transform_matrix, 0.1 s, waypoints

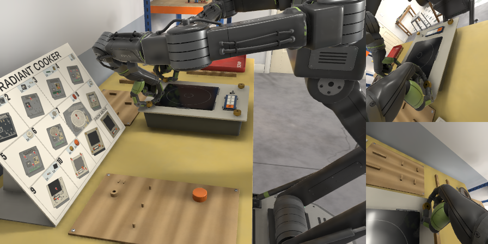R 498 -112 68, 0 0 -100, 91 -41 0, 7, tips 18 31 106, 18 62 108, 7 45 63, -10 42 56, -22 42 51. L 505 99 68, 1 -1 -100, 70 72 0, 8, tips 19 -31 107, 18 -62 108, 6 -45 63, -10 -42 56, -22 -42 51. Base. Camera 230 984 506, 16 -87 -47, -98 -18 0
right matrix: 0.413 0.911 -0.003 0.498 0.911 -0.413 0.002 -0.112 0.001 -0.004 -1.000 0.068; gripper: 0.007; thumb: 0.018 0.031 0.106; index: 0.018 0.062 0.108; middle: 0.007 0.045 0.063; ring: -0.010 0.042 0.056; little: -0.022 0.042 0.051
left matrix: -0.716 0.698 0.007 0.505 0.698 0.716 -0.006 0.099 -0.010 0.001 -1.000 0.068; gripper: 0.008; thumb: 0.019 -0.031 0.107; index: 0.018 -0.062 0.108; middle: 0.006 -0.045 0.063; ring: -0.010 -0.042 0.056; little: -0.022 -0.042 0.051
base: 0.000 0.000 0.000

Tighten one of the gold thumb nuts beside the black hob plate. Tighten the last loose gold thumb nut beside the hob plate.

right matrix: 0.744 0.668 -0.010 0.498 0.668 -0.744 0.004 -0.112 -0.005 -0.010 -1.000 0.067; gripper: 0.000; thumb: 0.018 0.035 0.104; index: 0.019 0.056 0.105; middle: 0.007 0.045 0.062; ring: -0.010 0.041 0.057; little: -0.022 0.042 0.050
left matrix: -0.372 0.928 0.007 0.506 0.928 0.372 0.007 0.098 0.004 0.009 -1.000 0.069; gripper: 0.000; thumb: 0.016 -0.034 0.105; index: 0.019 -0.055 0.105; ring: -0.010 -0.043 0.056
base: 0.001 0.000 0.000
